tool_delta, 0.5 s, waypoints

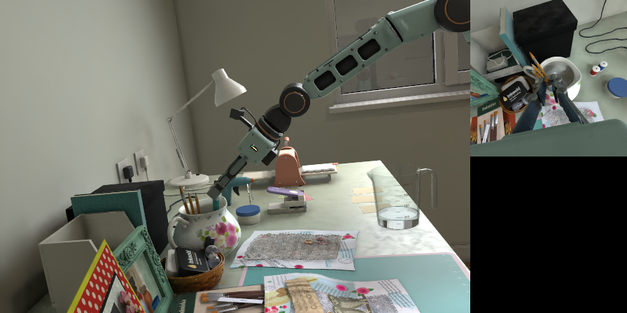R -78 275 1002, -71 68 19, 21 -6 98, 14. Camera 450, -3 20 98, 99 13 0

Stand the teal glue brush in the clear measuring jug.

R612522412497500503486
